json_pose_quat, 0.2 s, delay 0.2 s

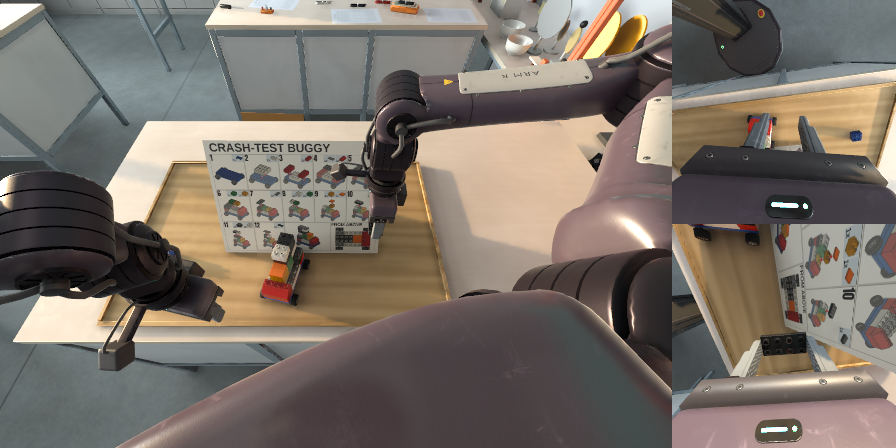R 389 -256 176, 0 -1 -100, 88 -48 0, 63. L 329 120 217, 1 -1 -100, 61 79 -1, 42. Base. Head -25 57. Camera 120 -30 681, 50 -23 -84, -42 -91 0
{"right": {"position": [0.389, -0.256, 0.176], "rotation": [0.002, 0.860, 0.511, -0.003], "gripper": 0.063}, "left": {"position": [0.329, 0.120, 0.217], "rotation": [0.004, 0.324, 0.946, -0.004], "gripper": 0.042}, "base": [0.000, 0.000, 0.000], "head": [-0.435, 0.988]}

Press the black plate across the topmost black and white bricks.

{"right": {"position": [0.410, -0.157, 0.177], "rotation": [-0.002, 0.878, 0.478, 0.002], "gripper": 0.051}, "left": {"position": [0.327, 0.121, 0.217], "rotation": [0.003, 0.324, 0.946, -0.003]}}
